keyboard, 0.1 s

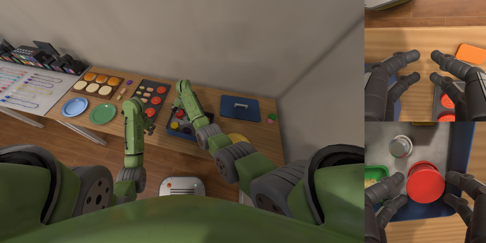R -17 736 498, -11 99 3, -96 -11 27, 56, tips 19 -36 146, 18 36 146, -18 36 147, -18 -36 147. L -217 698 329, 0 100 0, -96 0 29, 14, tips 19 15 147, 18 -15 147, -18 -15 147, -18 15 147. Base. Head 0 60. Camera 820, 0 87 49, 100 0 0

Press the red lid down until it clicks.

R> z5 thumb 0 -1 0 ring 0 -1 0
